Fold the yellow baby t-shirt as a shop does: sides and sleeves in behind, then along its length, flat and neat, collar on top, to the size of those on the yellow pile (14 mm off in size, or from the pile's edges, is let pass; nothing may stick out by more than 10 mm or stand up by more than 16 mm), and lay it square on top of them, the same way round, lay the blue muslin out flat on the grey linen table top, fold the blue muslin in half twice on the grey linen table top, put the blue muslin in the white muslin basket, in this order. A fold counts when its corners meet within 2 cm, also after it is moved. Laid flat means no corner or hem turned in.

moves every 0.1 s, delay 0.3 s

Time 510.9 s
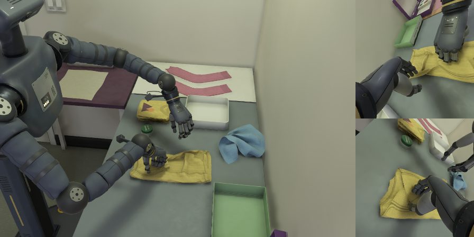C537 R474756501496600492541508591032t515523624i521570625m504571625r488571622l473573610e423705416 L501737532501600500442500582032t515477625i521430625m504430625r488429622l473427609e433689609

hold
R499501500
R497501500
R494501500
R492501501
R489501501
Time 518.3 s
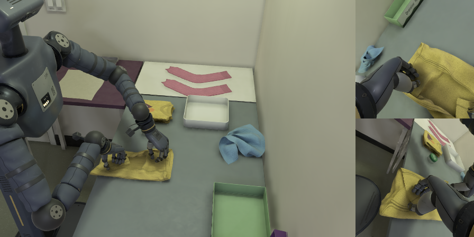C537 R432757505497600493541508591032t515523624i521571625m504570625r488571622l473573610e406715409 L478758515484598507412483543007t515464624i521442625m504442625r488441622l472439609e431705597

L510500500
L510500500
L510500499
L511500499
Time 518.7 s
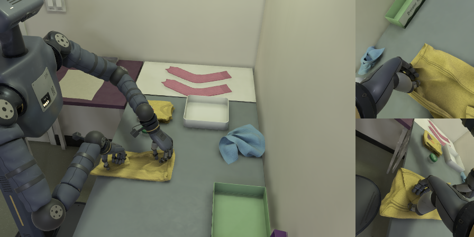C537 R432757505497600493541508591032t515523624i521571625m504570625r488571622l473573610e406715409 L482758515484598507411483543007t515464624i521442625m504442625r488441622l472439609e432705595

Ri501501501 L511500499
L511500500
L510500500
L510500500
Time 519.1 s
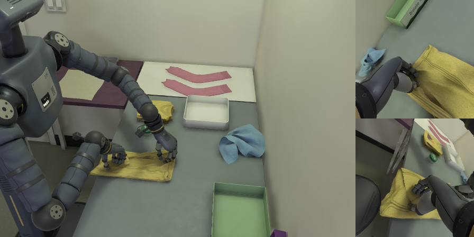C537 R432757505497600493541508591032t515523624i521571625m504570625r488571622l473573610e406715409 L487758514484598507411483543007t515464624i521442625m504442625r488441622l472439609e434704593

L511500499
L512500499e507495495
Ri500502500 L511500499
L510500500
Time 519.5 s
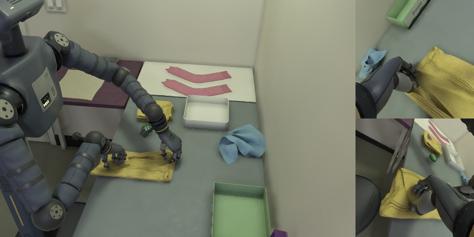C537 R432757505497600493541508591032t515523624i521570626m504570625r488571622l473573610e406715409 L491758514484598507412483543007t515464624i521442625m504442625r488441622l472439609e436704591

L508499500
L507498500
L506497501
L505495501
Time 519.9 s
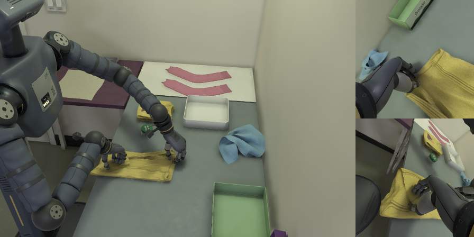C537 R432757505497600493541508591032t515523624i521570625m504570625r488571622l473573610e406715409 L496758514484598507412483543007t515464624i521442625m504442625r488441622l472439609e438702589

L505493502
L504493502
L504493503
L503493502
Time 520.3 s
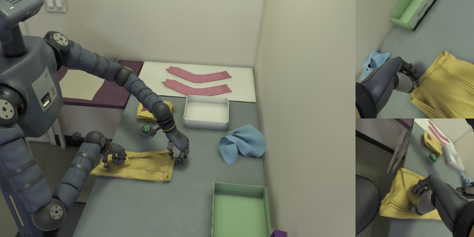C537 R432757505497600493541508591032t515523624i521570625m504570625r488571622l473573610e406715409 L499756514484599507412483543007t515464624i521442625m504442625r488441622l472439609e439701588

L502494502
L502496501
L501497501
Ri500502501 L501498501
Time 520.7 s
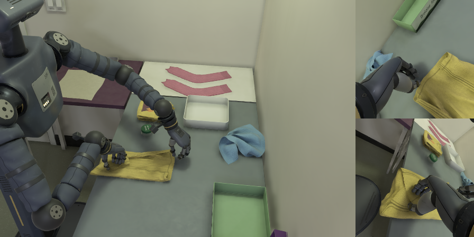C537 R432757505497600493541508591032t515523624i521570625m504570625r488571622l473573610e406715409 L500753515484599507411483543007t515464624i521442625m504442625r488441622l472439609e440700589

hold
L500499500
hold
hold
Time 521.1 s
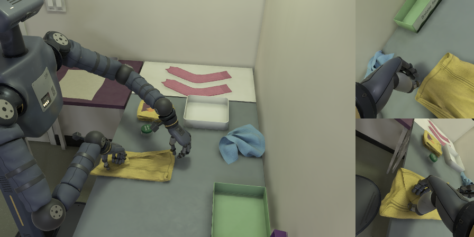C537 R432757505497600493541508591032t515523624i521570626m504570625r488571622l473573610e406715409 L501752516484599507411483543007t515464624i521442625m504442625r488441622l472439609e440699589

Ri500502500 L500499501500502499500t500505500i500496500m500495500r500496500l500495500
L499499502499504499500t500513500i500487500m500487500r500491499l500488500
L498498503499506499500t500514500i500486500m500486500r500491499l500487500
L497497504498509498500r500490500l500490500
Rm500502500 L496497505497512497500t500505500r500493500
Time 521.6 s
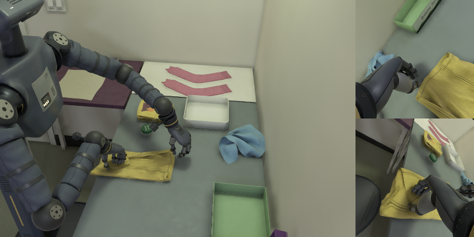C537 R432757505497600493541508591032t515523624i521570626m504570625r488571622l473573610e406715409 L500751516485599507412484545012t515467624i521440625m504439625r488439622l472437609e440699589

L494497506497513497500
L494498507497514497500r500498500
L494499508497514497500
Rm500501501 L493499508497514497500
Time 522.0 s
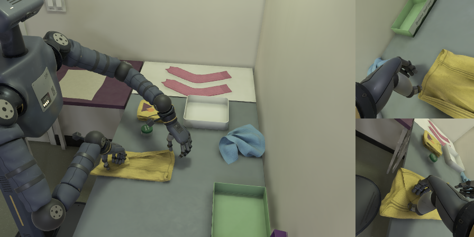C537 R432757505497600493541508591032t515523624i521570625m504571625r488571622l473573610e406715409 L499750518490599506420488558037t515479624i521427625m504427625r488427621l472425609e438698594

L492499507497514497500
L492500508497514497500
L492500509497514497500
L491501509497514498500
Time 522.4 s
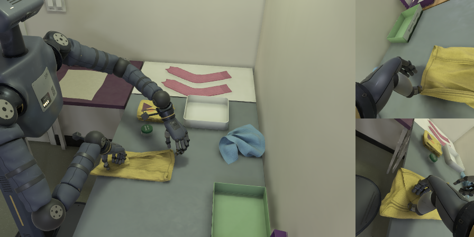C537 R432757505497600493541508591032t515523624i521570625m504571625r488571622l473573610e406715409 L496749521496600503434495575038t515480624i521427625m504427625r488426621l472424609e435697601

L490503510497514498500
L491507510497514498500
L491510509497514499500
L494513506498510500500
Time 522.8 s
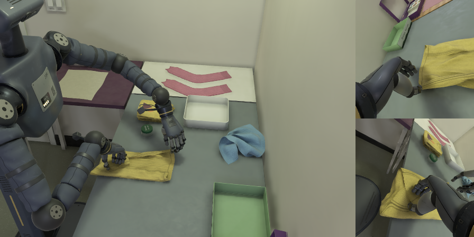C537 R432757505497600493541508591032t515523624i521570625m504570625r488571622l473573610e406715409 L492750524501600499451501587038t515480624i521427625m504427625r488426621l472424609e432695607

Ri501502500 L497515502499505500500
L499514500
L499511500
L500507500
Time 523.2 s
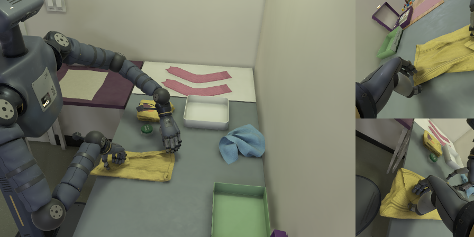C537 R432757505497600493541508591032t515523624i521570625m504570625r488571622l473573610e406715409 L489754528502600495467505594038t515480624i521427625m504427625r488426621l472424609e429695610

Le502498500
hold
Ri500502501
hold
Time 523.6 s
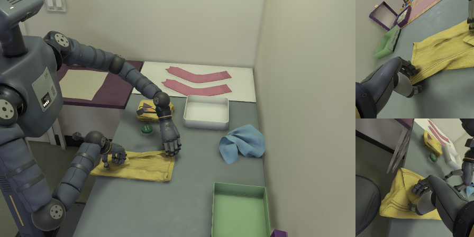C537 R432757505497600493541508591032t515523624i521570625m504570625r488571622l473573610e406715409 L489758527502600495468505595038t515480624i521427625m504427625r488426621l472424609e428697609

Lt500495500i500504500m500505500r500505500l500505500
hold
L500500499t500495500i500504500m500505500r500505500l500505500
Lt500496500i500504500m500505500r500505500l500505500
Ri500502500 Lt500496500i500504500m500505500r500505500l500505500
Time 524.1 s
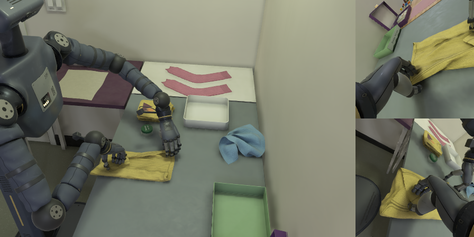C537 R432757505497600493541508591032t515523624i521570626m504570625r488571622l473573610e406715409 L489758527502600495468505595033t515477624i521429625m504429625r488429621l472427609e429696609

Lt500496500i500504500m500505500r500505500l501505500
Lt500496500i500504500m500505500r500505500l501506500
Lt500496500i500504500m500505500r500505500l500505500
Lt500496500i500504500m500505500r500505500l500505500
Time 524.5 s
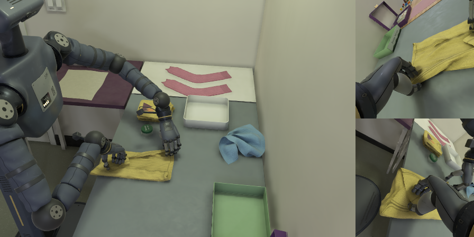C537 R432757505497600493541508591032t515523624i521570625m504570625r488571622l473573610e406715409 L489758527502600495468505595022t515472624i521434625m504436625r488435621l472433609e429696609

Lt500496500i500504500m500505500r500505500l500505500
Lt500495500i500504500m500506500r500505500l500505500
Rm500501501 Lt500495500i500504500m500506500r500505500l500505500
Lt500495500i500504500m500506500r500505500l500505500
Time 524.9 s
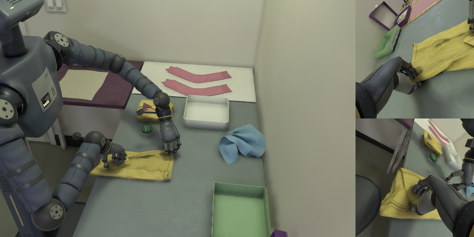C537 R432757505497600493541508591032t515523624i521570625m504570625r488571622l473573610e406715409 L489758527502600495468505595012t515468624i521439625m504442626r488441622l472440609e429696609

Lt500495500i500505500m500506500r500505500l500505500
Lt500494500i500505500m500506499r500505500l500506500
Ri500502501 Lt500493500i500506500r500505500
Lt500495499i500507499
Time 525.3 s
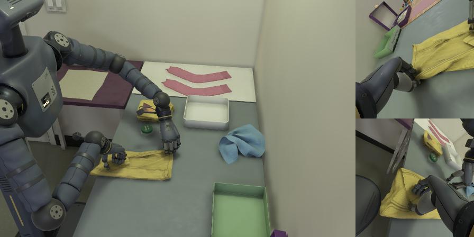C537 R432757505497600493541508591032t515523624i521570625m504570625r488571622l473573610e406715409 L489758527502600495468505595002t515463625i521443625m504448626r488447622l472446609e429696609

Lt500496498i500508498m501503499
Lt500489497i500506498m501505498
Lt501481494i499508497m501506497
Ri500502500 Lt502475491i498510496m501508496
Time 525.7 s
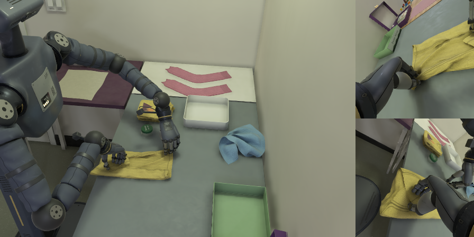C537 R432757505497600493541508591032t515523624i521570626m504570626r488571622l473573610e406715409 L489758527502600495468505595001t515464626i521447626m503450627r488453622l472451609e429696609

Lt502475491
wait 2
L501501499
hold
Rm500502500
L500501499
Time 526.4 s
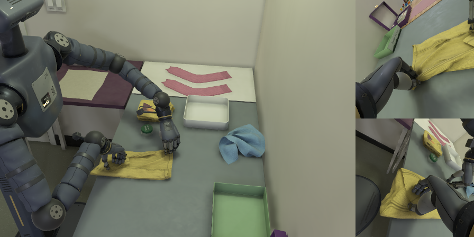C537 R432757505497600493541508591032t515523624i521570625m504570626r488571622l473573610e406715409 L489758527502600495468505595000t515463626i520447626m504450627r488453622l472451609e429696609

hold
Ri501502500 L501502499
L501502498
hold
Rm500501501
hold
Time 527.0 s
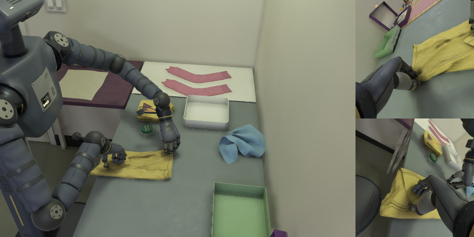C537 R432757505497600493541508591032t515523624i521571625m504571625r488571622l473573610e406715409 L489758527502600495468505595000t515463626i520447626m504450627r488453622l472451609e429696608

hold
Ri500501501
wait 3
Rm500501500 L500500499501501500500
L500498499501501501500
L501494499502502501500t502476491
L501491499503503501500
Ri500502500 L501490498503504501500
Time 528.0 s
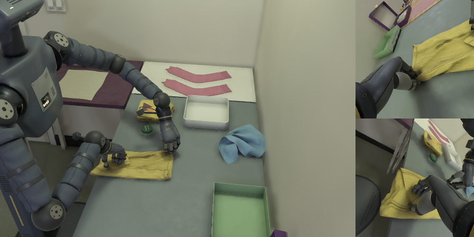C537 R432757505497600493541508591032t515523624i521570626m504570625r488571622l473573610e406715409 L489758526502600496468505595000t515463626i520447626m504450627r488453622l472451609e429696608

Rm500501501 L501490497503505501500
L501490496504505501500
L501492495504505501500
L501493493504505501500
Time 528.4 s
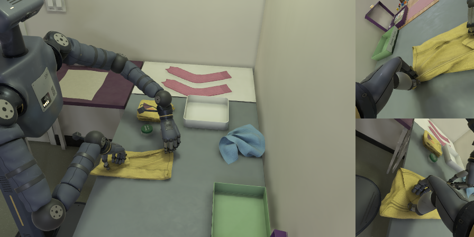C537 R432757505497600493541508591032t515523624i521570626m504570625r488571622l473573610e406715409 L489755526500600499472501596000t515463626i520447626m504449627r488453622l472451609e432695607

L501495492504505501500
L501497492504505501500
L501498493504505501500
L501499493504505501500
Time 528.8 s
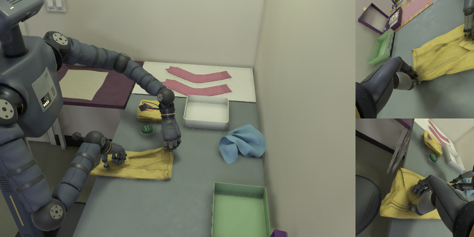C537 R432757505497600493541508591032t515523624i521570625m504570625r488571622l473573610e406715409 L490751524499600505480495598000t515463626i520447626m504449627r488453622l472451609e436693604

L500500493505505500500
L500501492505505500500
L500501492504504501500
L501501493504504500500
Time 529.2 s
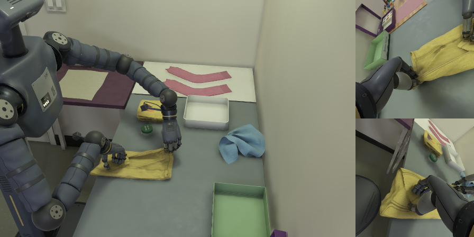C537 R432757505497600493541508591032t515523624i521570625m504570625r488571622l473573610e406715409 L490750521498599512488488599000t515463626i520447626m504449627r488453622l472451609e440692599

L500501494503504500500
L500501495502502500500
L500500497502501500500
hold
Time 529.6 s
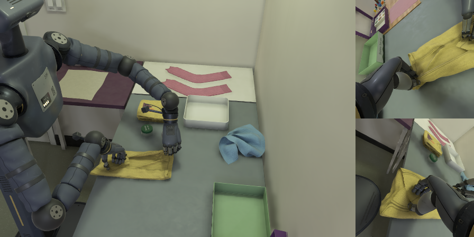C537 R432757505497600493541508591032t515523624i521570625m504570625r488571622l473573610e406715409 L490751518499598519495481598000t515463626i520447626m504449627r488453622l472451609e443691594

hold
hold
L500500499
L500501498500501500500
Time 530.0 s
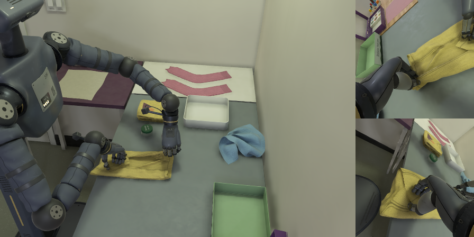C537 R432757505497600493541508591032t515523624i521570625m504570625r488571622l473573610e406715409 L490751516499598521497479598000t515463626i520447626m504449627r488453622l472451609e445691592

L500501497501502500500
L500501496502503500500
L500502495502503500500
L499503495502503500500
L499504495502503500500
